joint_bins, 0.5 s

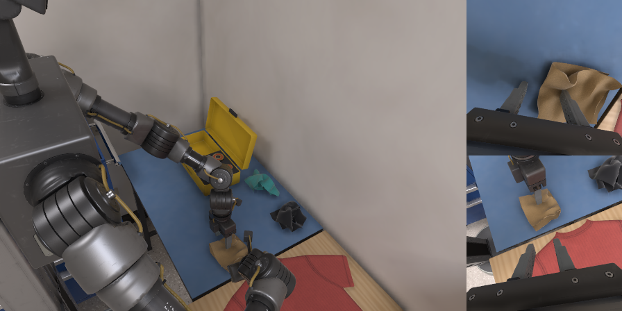R joints 22 44 -43 103 -60 -22 32, 433 -219 140, 18 50 -85, 97 -20 9, 34. L joints 49 -9 -86 36 -57 -27 127, 476 -19 15, 0 -6 -100, 5 -100 6, 61. Torso joints 931. Base. Camera 88 -672 1072, 41 64 -65, 85 -52 3

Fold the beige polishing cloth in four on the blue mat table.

128 128 128 128 128 128 128 80 127 127 129 127 131 129 127 93 128 128 128 128
